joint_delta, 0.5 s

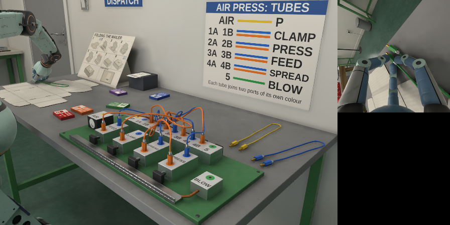R joints -31 76 43 57 44 81, 556 543 5, -1 73 -68, 1 -68 -73, 12, tips 0 -19 147, 10 4 144, -11 4 145. Torso joints 292. Base. Camera -435 -1025 406, 79 51 -34, 54 -84 0

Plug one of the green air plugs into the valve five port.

R499463532496503508488t500500500i493500497m506500498 B500500500
